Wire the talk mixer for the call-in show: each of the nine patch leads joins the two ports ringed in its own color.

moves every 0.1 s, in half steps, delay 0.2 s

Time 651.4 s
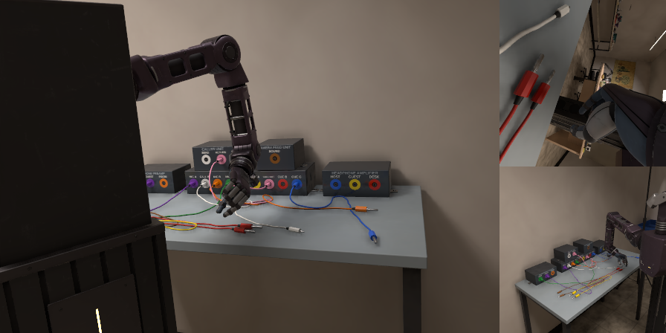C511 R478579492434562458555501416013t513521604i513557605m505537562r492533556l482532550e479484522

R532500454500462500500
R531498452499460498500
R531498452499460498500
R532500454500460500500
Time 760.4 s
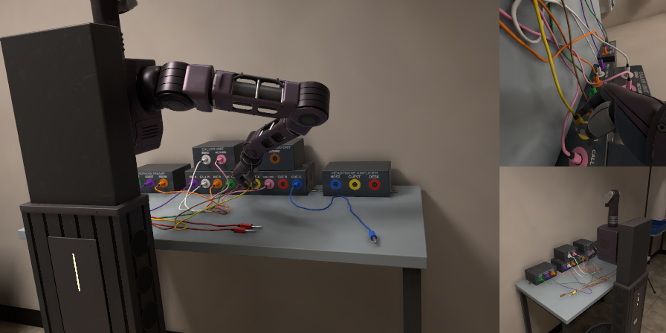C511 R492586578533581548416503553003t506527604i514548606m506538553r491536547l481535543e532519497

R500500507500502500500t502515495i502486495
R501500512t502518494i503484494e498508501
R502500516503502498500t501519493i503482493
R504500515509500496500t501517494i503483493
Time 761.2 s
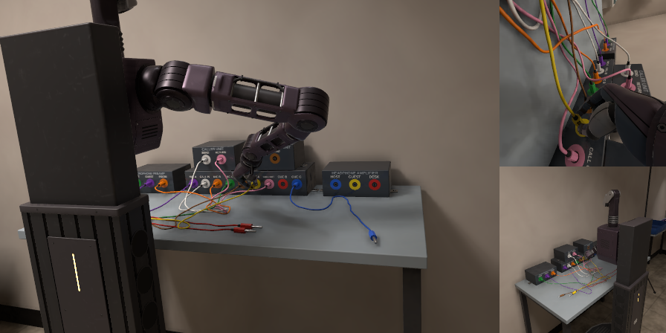C511 R493586581540572558416502555001t502528603i514546605m506538553r491536547l481535543e531524496

hold
Rt506513497
Rt506512497i501491496
Rt507511498i501493497
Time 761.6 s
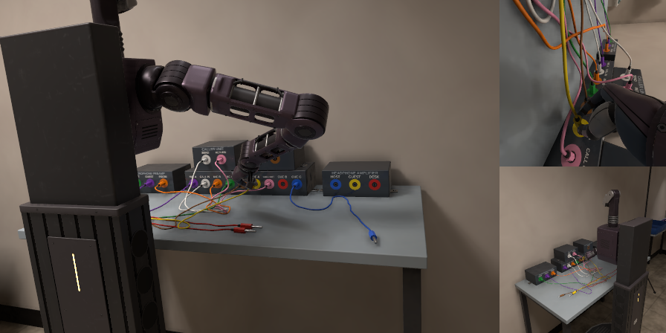C511 R493586581541567561416502555001t502528603i514545605m506538553r491536547l481535543e530526494

Rt507509499i501494498
Rt507510498
hold
Ri501494498
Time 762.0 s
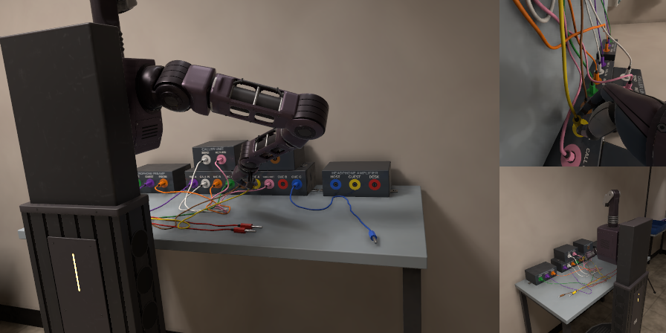C511 R493586581541567561416502555002t504526604i514546605m506538553r491536547l481535543e530526494

Rt506508498i500495498m500500501r500500501
R499500506i500496498l501500501
R499500508m500500502
R499500511t504513496i501492497m500500501
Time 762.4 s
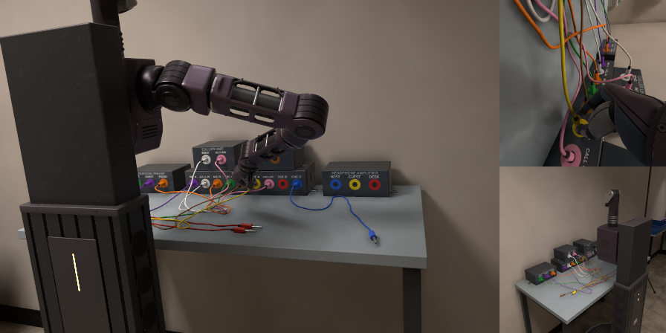C511 R493586581541567562416502554003t505526604i514546605m506538553r491536547l481535543e530526494

R501498514t503520493i502487495
Rt503528489i503480491
Rt503529487i503478489m500500499
Rt505526489i503479489r500500499
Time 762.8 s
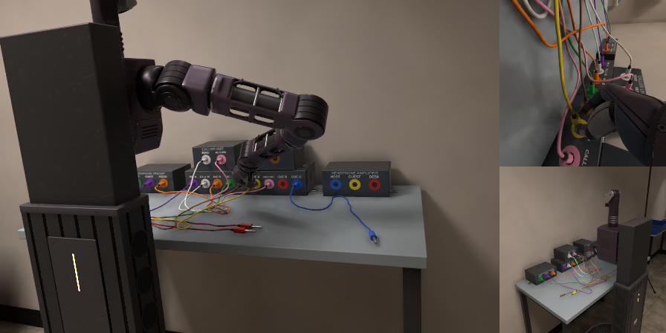C511 R493586582542567561416502555000t505529603i514545605m506538554r491536548l482535543e530526496

Rt510508498i502486493l500500499
R506502498t503484508i498512503m500499506r500498505l500498505
Rt503484508i497515505
Rt504486506i497514504r500499505
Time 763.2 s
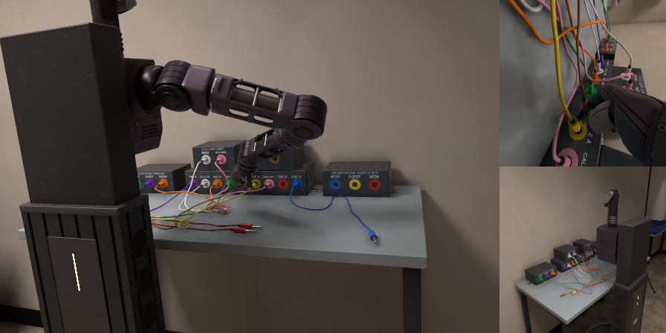C511 R492586584541567562416502554000t507544598i515539602m506538555r492535548l482534544e530527496

Rt506488505i499506502m500500505
Rt507486505i500498499m500500502r500500502l501500501
Rt508484505m500500502l501500501
Rt509473504i500506499r500500502l500500501
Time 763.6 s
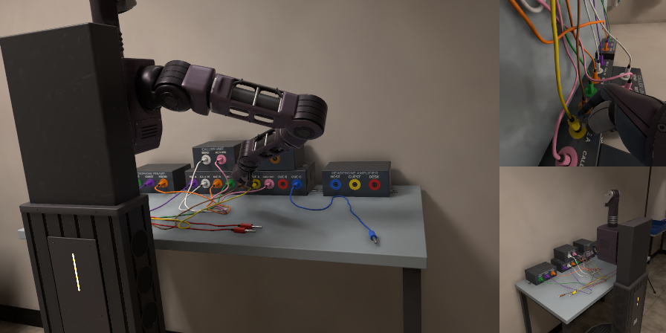C511 R492585584541567562416502554000t508541601i513550606m506537562r492534553l482533549e530527496

R503506498t510470504l500500501
R505506496t510468504
R506508498t511468504
R509508496498500501500t512468503
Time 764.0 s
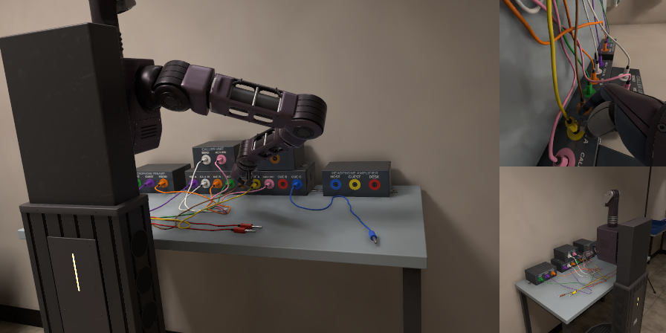C511 R491584584541566563416501554000t510533601i513555605m506537562r492534555l482533550e530527496

R508508491500496500500t512468503
R509510483500490500500t513468502
R512514476502484499500t513468502
R512514473503480500500t513473500
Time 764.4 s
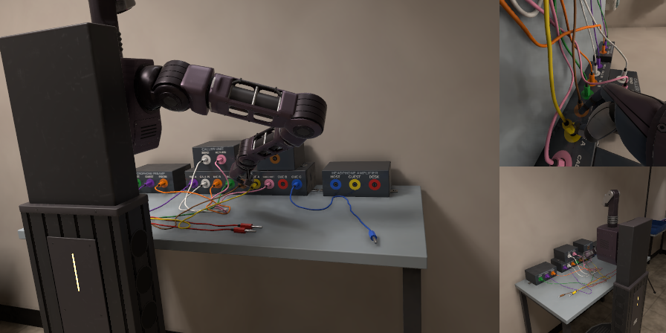C511 R490584583538566565413501550011t511522603i513556605m506537562r492534555l482533550e530525495

R501500474507476500500t497509501
R495498481504480499500t492521501
R496498488502488499500t492523500
Rt494513499
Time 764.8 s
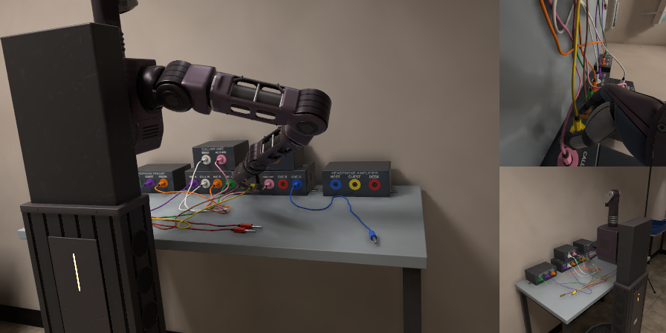C511 R492585577528563572407500536020t517514605i513556605m506537562r492534555l482533550e531523489

R500500500
hold
Rt500504500i500497500
Rt500504500
Rt500504500i499497500
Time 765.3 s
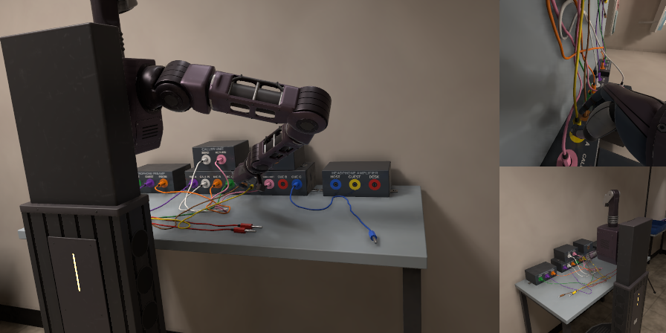C511 R492585577527563572406500535011t512522605i513556605m506537562r492534555l482533550e531522489

Rt500505500i500496500
Rt500505500i500496500
Ri500496500
Rt500501500i500499500
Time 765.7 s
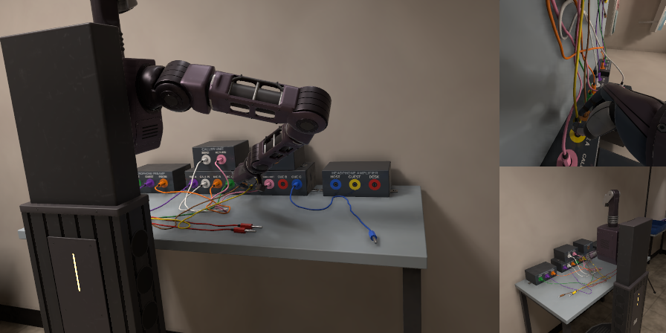C511 R492585577527563572406500535004t513528605i513552605m506537562r492534555l482533550e531522489

Rt501506498i501495498m500500499r500500499
Rt501507498i501494498m500500498r500500498l500501498
Rt501507497i501494498m500500497l501500498
R500500503t500506498r500500498l501500498
R500500507m500500497r500500498l501500498
R504500512r500500498
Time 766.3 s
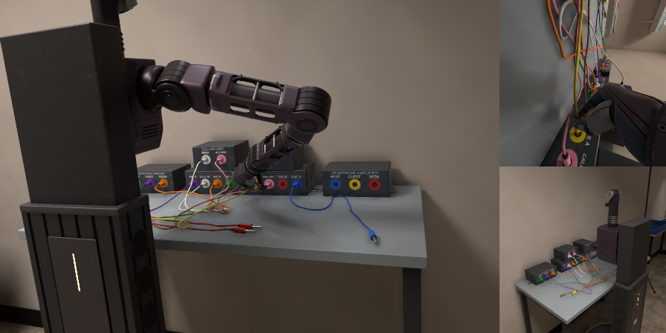C511 R492585577527563572406500535000t513532604i514547604m506537560r492534553l482533548e531522489

R507500520m500500497r500500498l500500498
R510500523r500501498l500501499
R509500526
R513502530t499506498i501495498
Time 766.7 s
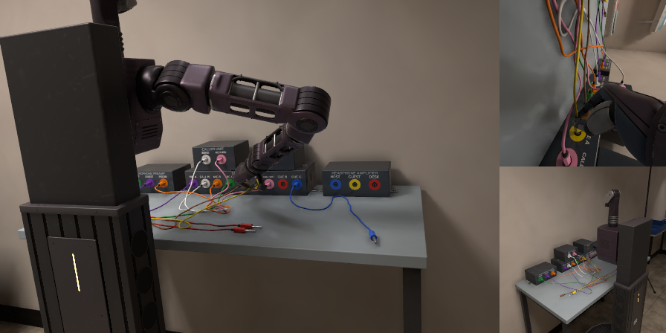C511 R492585579527564572406500535000t514533604i514547604m506537557r492534551l482533546e531522491

R517502535t499508498i501494498
R514504532t499509497i501492498
R514504525t499510496i501491497
R513504527t498508497i500493497m500500501
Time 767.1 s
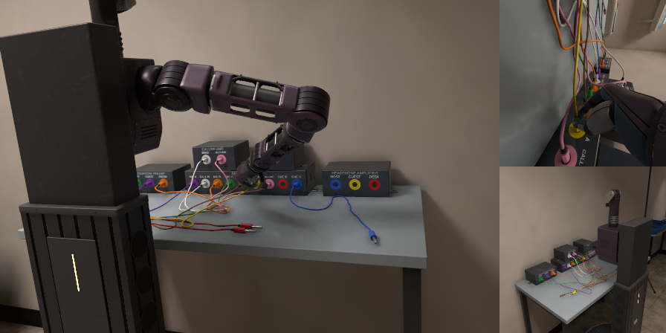C511 R494585581526564572406499535000t515533604i515547604m506537556r492535550l482534546e531522493

Rt498500499i499500499m500500503r500500502l500500501
R511506521t497491501i498508501m499500505r500498503
R507504515t496488501i498510501r500499502l500500501
R503504510t496487502i498512502m500499503r500500502l500500501
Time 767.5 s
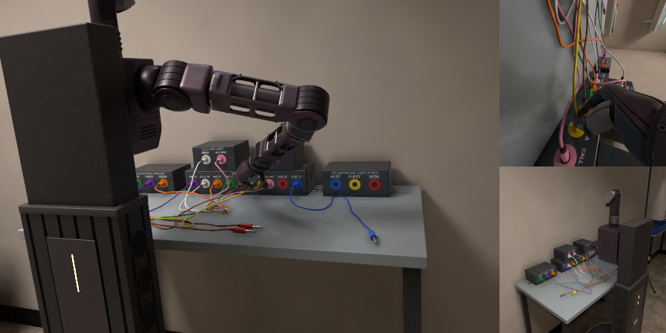C511 R494585582526564572406499535000t516533603i514547604m506537558r492535551l482534546e531522494

R500502503t496489501i498512502m500500502r500500502l500500501
R491500489t499497501i499504501l500500501
R489496486t500501500i500499500r500500502l500500501
R493498490l500500501
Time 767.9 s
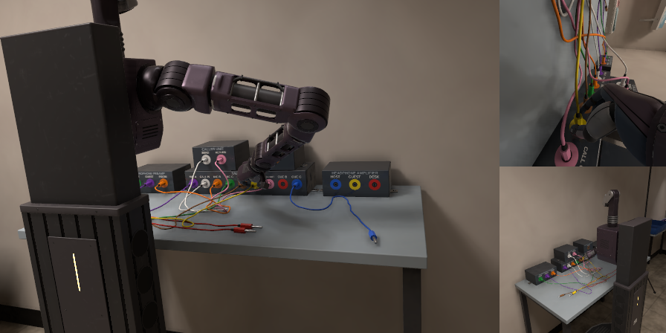C511 R494586582527564572406500535017t512518605i512560606m505537562r492534554l482534548e531522493

Rl500500501
hold
Rl501499502
hold
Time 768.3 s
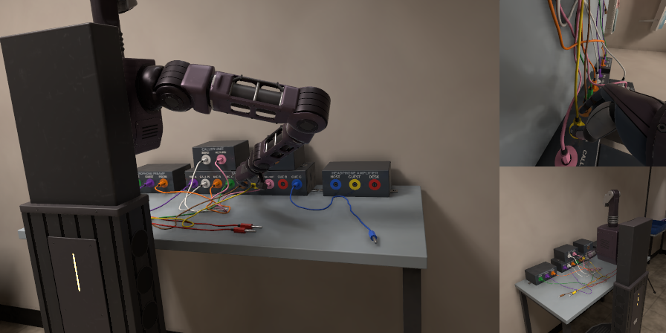C511 R493585581527563572406500535014t512521605i512558605m505537562r492534556l482534549e531522492

Rl500499501
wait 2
R495490494t500499500i500501500
R491482484
R487474467500496500500
R485472451500490500500
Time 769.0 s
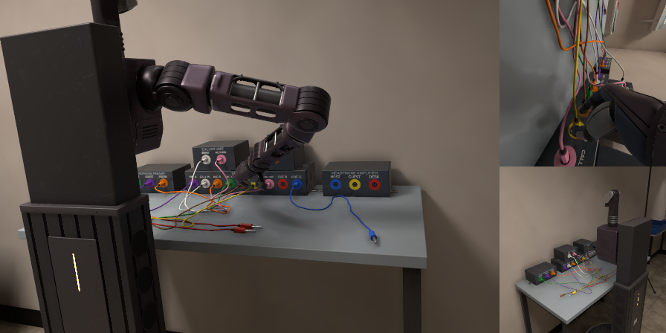C511 R493584579527563572406500535015t512520605i513559605m505537562r492534556l482533550e531521491

R486478445500484500500i500499500
R488488449500480500500
R491496452500478500500
R491500452500478500500
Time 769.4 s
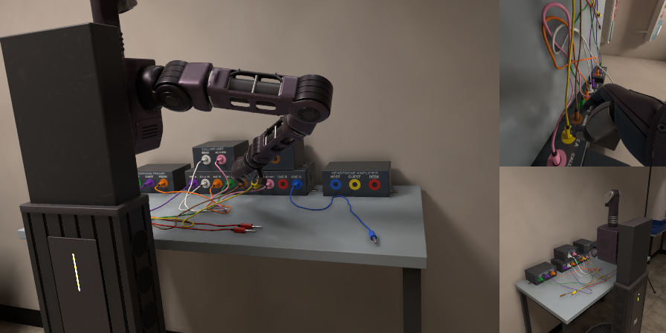C511 R490579569520563575403500526015t512520605i513559605m505537562r492534556l482533550e531514483

R490500447500476500500
R489498446500476500500
R489498440502474499500e497462480
R487500427500468500500
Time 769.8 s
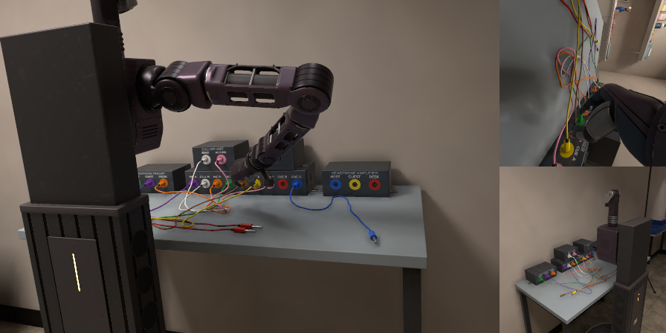C511 R488579558508563577400500510015t512520605i513559605m505537562r492534556l482533550e530508477

R487500417500462500500
R489502413500460500500
R496502412498460501500
R506502412498460501500e499452508
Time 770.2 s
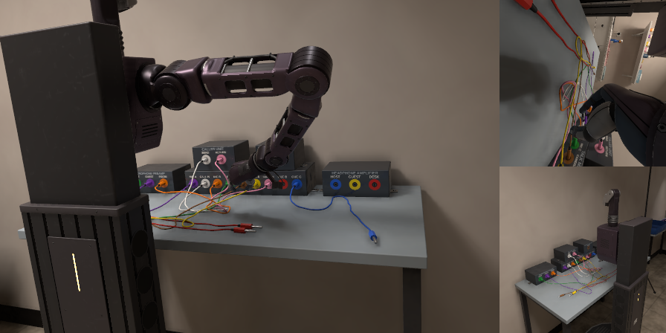C511 R485579540486562577402500482015t512520605i513559605m505537562r492534556l482533550e529500473

R516500412499460498500e502446526
R522500413499460498500
R526500415500460500500
R527502414498460501500
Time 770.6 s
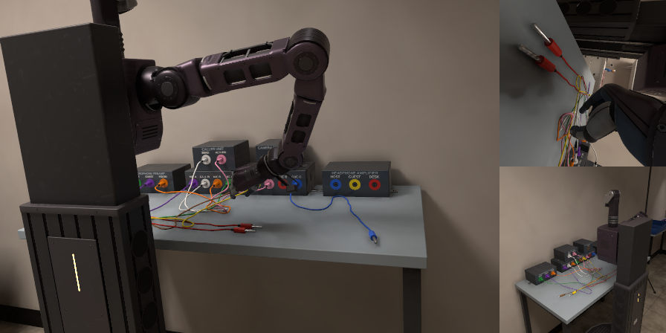C511 R487579524468563571409500459015t512520605i513559605m505537562r492534556l482533550e529490476

R527500414497460500500
R526500415499460498500
R526502415499460498500
R526502412499458498500
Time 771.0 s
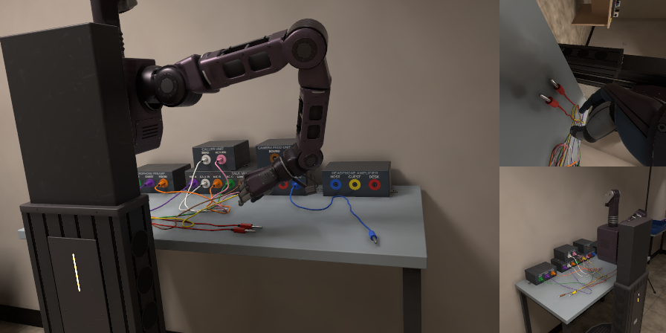C511 R492579506449562559424500435015t512520605i513559605m505537562r492534556l482533550e528486477

R524500413499458498500
R524500413498460501500
R526502415497460500500
R526502415499460498500
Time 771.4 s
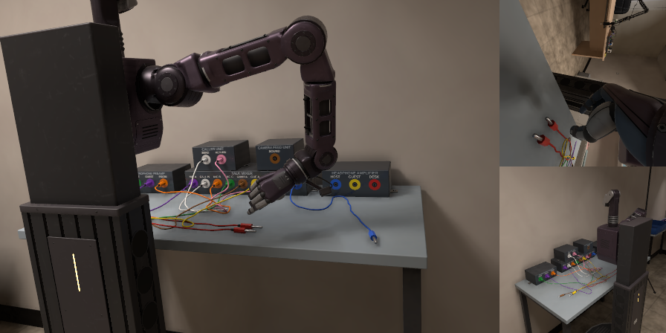C511 R497578487434562543446500416015t512520605i513559605m505537562r492534556l482533550e528484478

R524500416499460498500
R524500416499460498500
R522500417499460498500
R522500417500460500500
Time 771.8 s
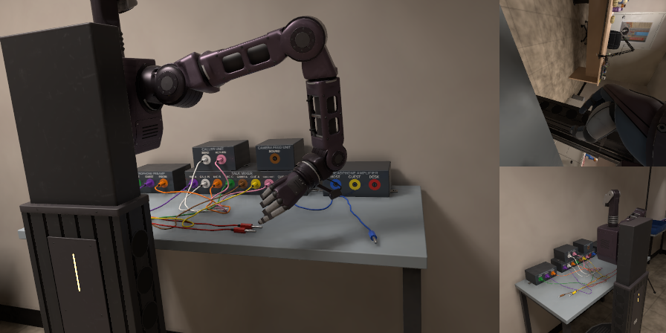C511 R502578469425562523471500404015t512520605i513559605m505537562r492534556l482533550e528484479

R521500416500458500500
R521500416499460498500
R522500417499460498500
R522500417499460498500
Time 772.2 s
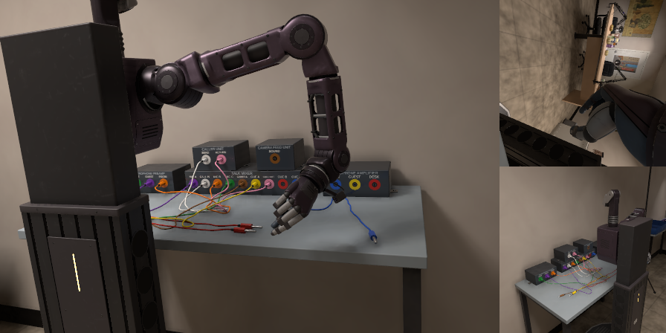C511 R507578451422562501499500400015t512520605i513559605m505537562r492534556l482533550e529483479

R523500422499460498500
R524500436500460500500
R530500464502460499500
R538498506500460497500
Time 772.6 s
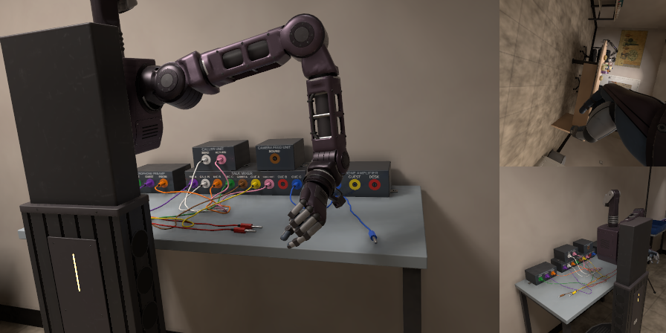C511 R512578434424562479527500404015t512520605i513559605m505537562r492534556l482533550e529484480

R544498542499460498500
R547498562499462498500
R545500562500466500500
R532500548500476500500
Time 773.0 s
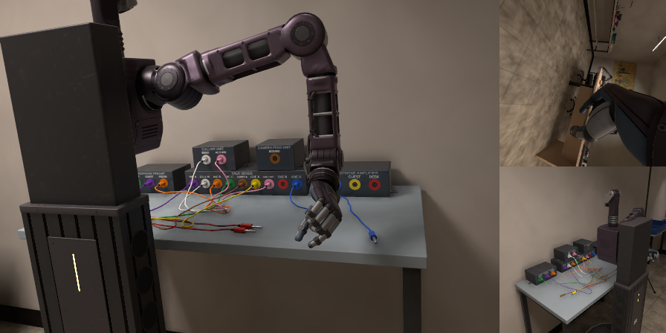C511 R521578439433562459552500415015t512520605i513559605m505537562r492534556l482533550e529483483

R517500529500486500500
R507500515
hold
hold
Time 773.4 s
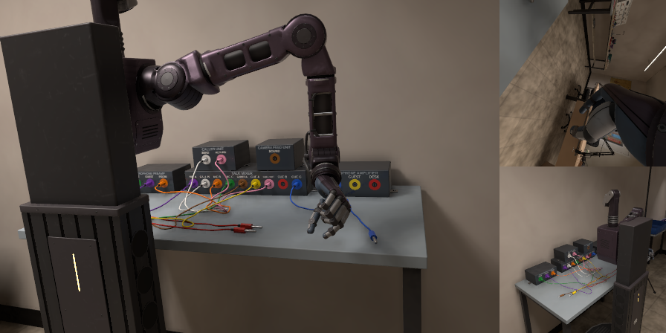C511 R527578445439562451562500422015t512520605i513559605m505537562r492534556l482533550e529483484

hold
B499500502
B495498508
B489494519
R499500498500498500500 B482491531
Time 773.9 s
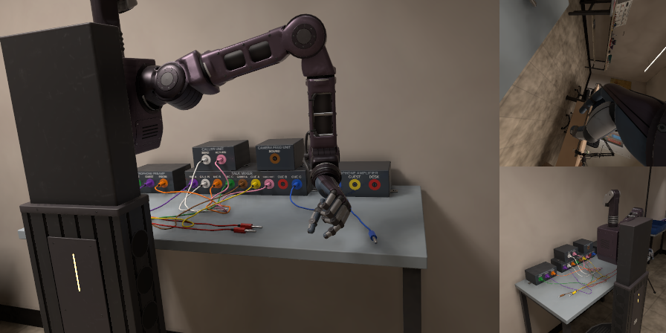C511 R527578446439562451563500422015t512520605i513559605m505537562r492534556l482533550e529483484

B476488542
B471485552
B466482561
B463480567
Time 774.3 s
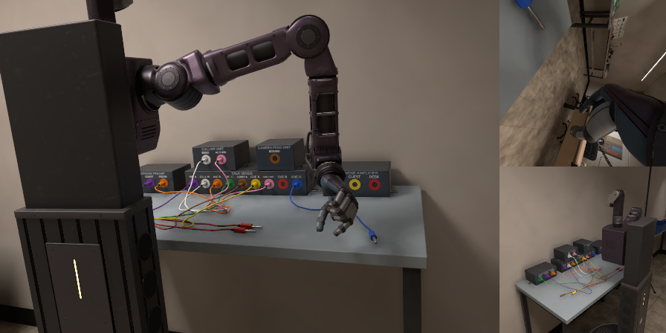C511 R534578449446562444572500431015t512520605i513559605m505537562r492534556l482533550e532483487

B460478572
B458476576
B456475579
B457476579
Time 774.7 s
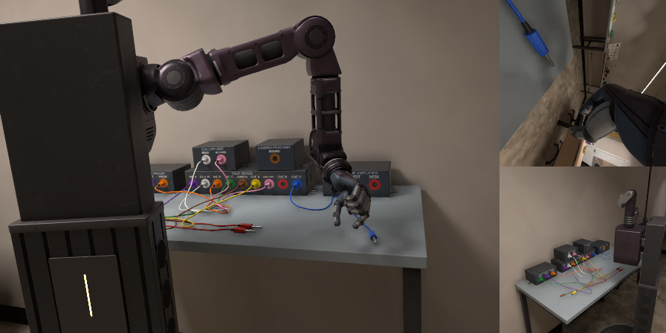C511 R545578457459562433585500448015t512520605i513559605m505537562r492534556l482533550e535483494

B458477578
B459477575
B461479570
B465481563
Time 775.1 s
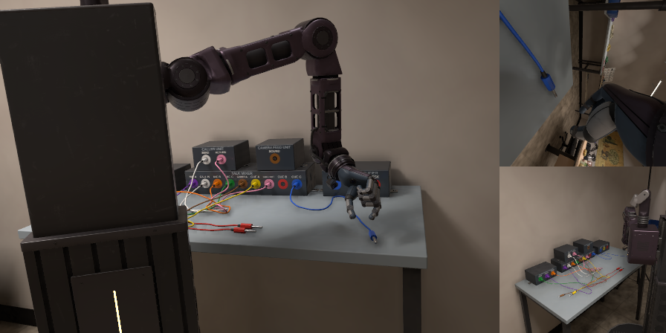C511 R555578468476562426595500469015t512520605i513559605m505537562r492534556l482533550e536483502

B469483556
B474486546
B480490536
B486493525
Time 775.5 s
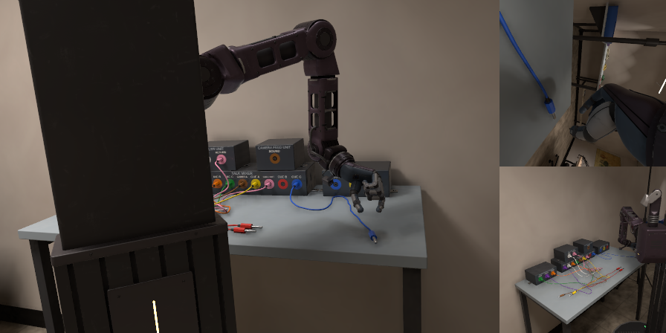C511 R561578478489562423599500486015t512520605i513559605m505537562r492534556l482533550e537483507

B493497513
hold
hold
hold
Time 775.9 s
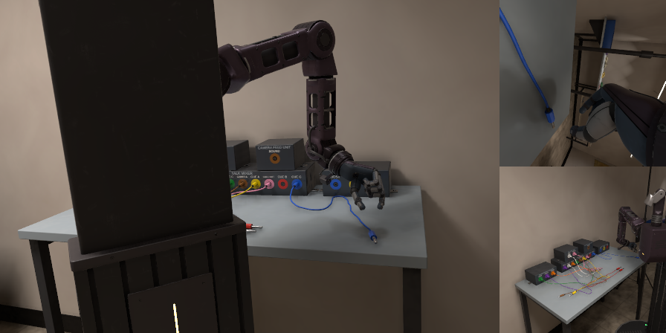C511 R562578480492562422600500490015t512520605i513559605m505537562r492534556l482533550e536483509

hold
hold
E491497
E468488
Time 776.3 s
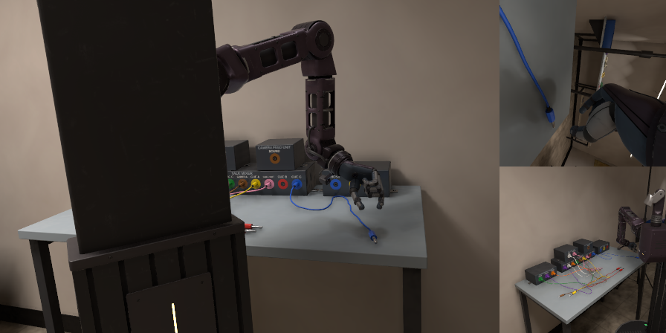C511 R562578480492562422600500490015t512520605i513559605m505537562r492534556l482533550e536483509

E438477
E416470
E413469
E433476
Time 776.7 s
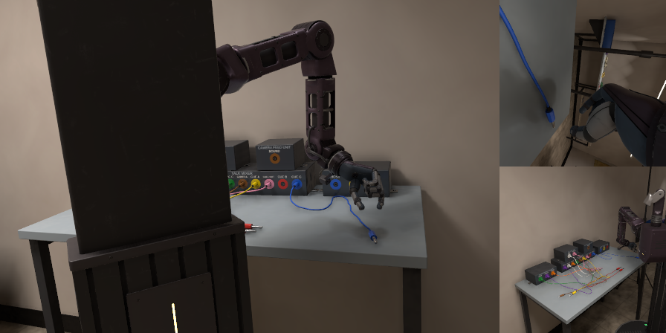C511 R561578480492562422600500490015t512520605i513559605m505537562r492534556l482533550e536483509

hold
hold
hold
hold
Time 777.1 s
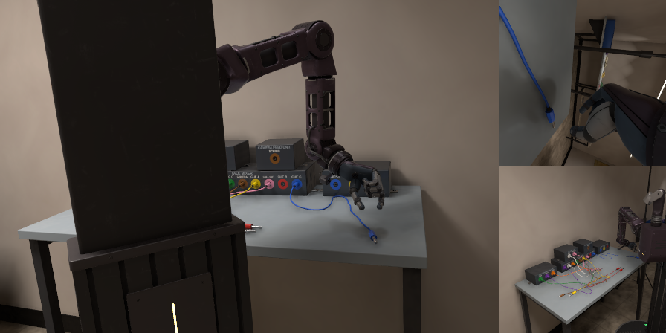C511 R562578480492562422600500490015t512520605i513559605m505537562r492534556l482533550e536483509

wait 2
R498500499
R498510492
R495524485500502500500
R494544481502504499500
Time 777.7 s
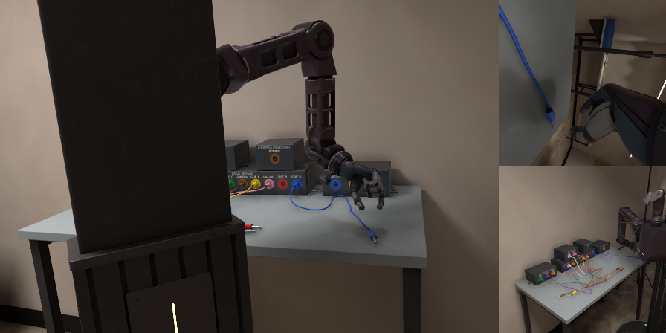C511 R561580479492562422600500490015t512520605i513559605m505537562r492534556l482533550e536483509

R495556483502504499500
R496554489
R498544494
R498528499
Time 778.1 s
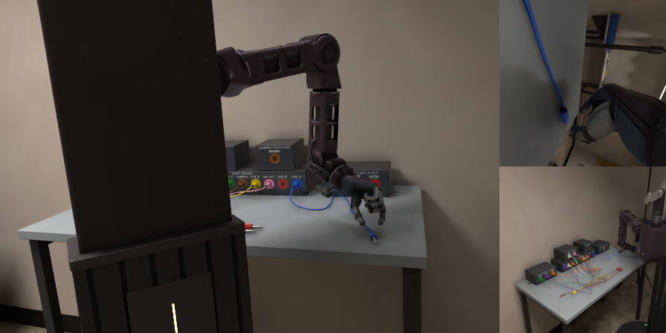C511 R561589477490563423599500488015t512520605i513559605m505537562r492534556l482533550e540493507

R498516501
R498508501
hold
hold
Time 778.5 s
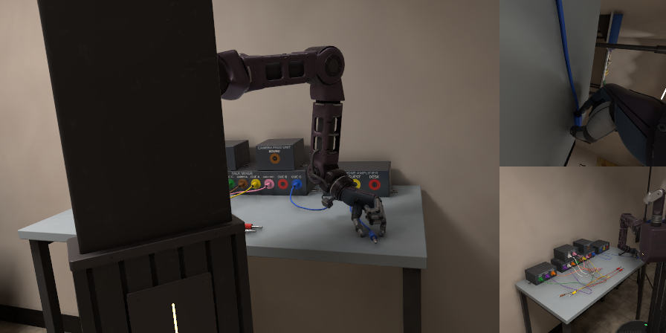C511 R561594477491563423599500488015t512520605i513559605m505537562r492534556l482533550e541498506

Rt500505500i500494500
Ri501490500
Rt500505500i500494500
Rt500505500i500494500
Rt500505500
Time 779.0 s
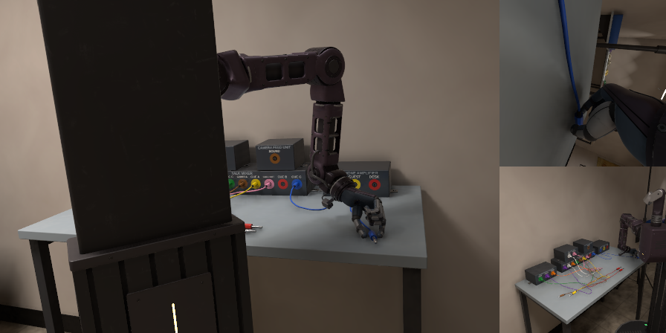C511 R561594477491563423599500488008t512524605i513552606m505537562r492534556l482533550e541498506

Rt500501499i500497499
Rt501509497i502489496m500500499r500500499l501500499
Rt502517493i503482492m500500497r500500497l501500498
R498498499t503523491i504479490
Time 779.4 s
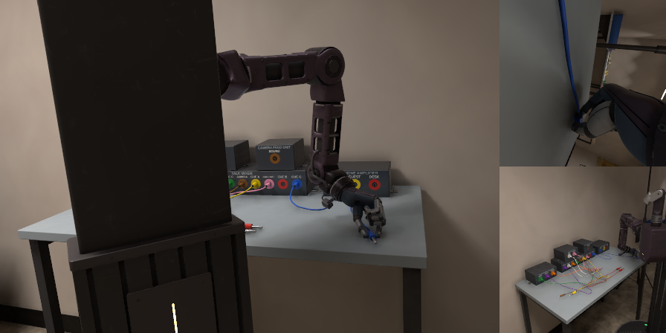C511 R561594477491563423599500488005t512526605i513550606m505537562r492534556l482533550e541498506

R498494499t503523491i504479490m500500497l501500498
R498486501m500500497r500500498l501500498
R498472501r500500498
R498462501m500500497r500500498l500500498
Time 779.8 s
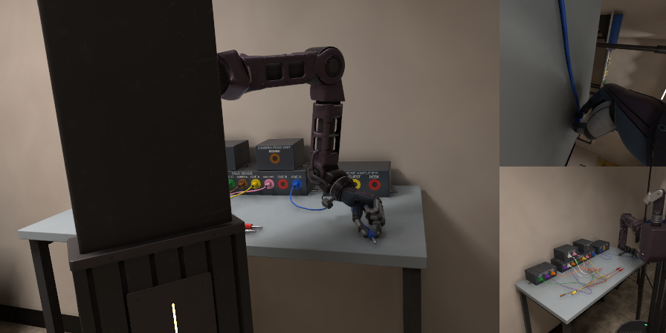C511 R561593477491563423599500488003t512527604i514549605m505537558r492534553l483533547e541497506

R498462499
R498472499m500500498r500500498l500500498
R498484501m500500498r500500498
R498494501
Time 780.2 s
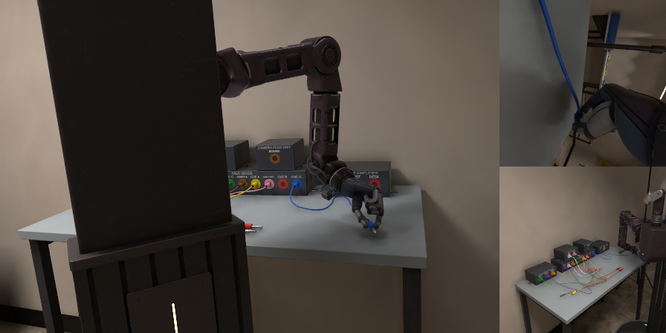C511 R561586476491563423599500488003t512527604i514549605m505537556r492534551l483533546e539490508

Rt504522491m500500498r500501498l500501499
hold
hold
hold
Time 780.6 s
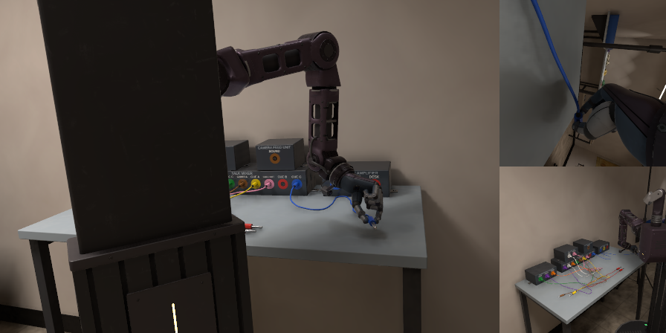C511 R561585476491563423599500488003t512527604i514549605m505537554r492534548l482533544e539489508

Rm500501499r499501499l500501499
R499498502
hold
hold
hold
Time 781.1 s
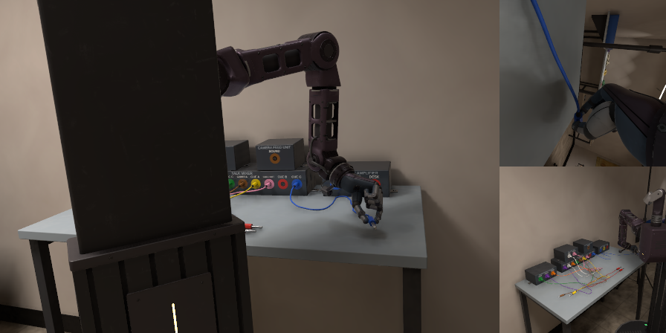C511 R561585477491563423599500488003t513527604i514549605m505538552r491535547l482535543e539489508

R498486499
R498472499
R496464501
R496468499
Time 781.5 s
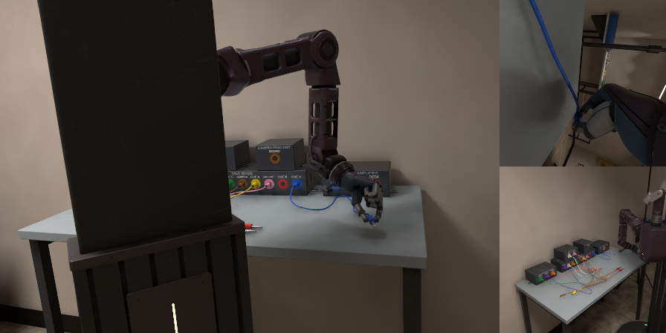C511 R561583477491563423599500488003t513527604i514549605m505538552r491535547l482535543e538486509

R498480499
R500492500
hold
R498498501
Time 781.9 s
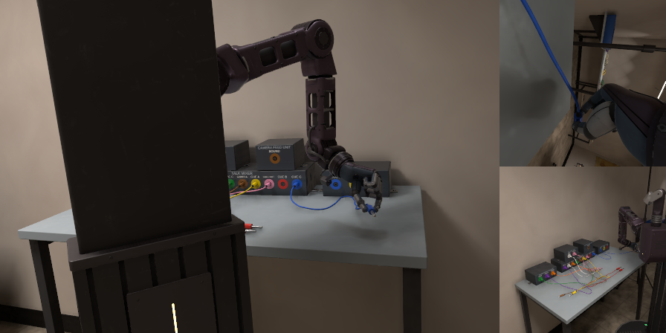C511 R561578477491563423599500488003t513527604i514549605m505538552r491535547l482535543e536482509

hold
B497500495
B489499482
B477498465
B466498449
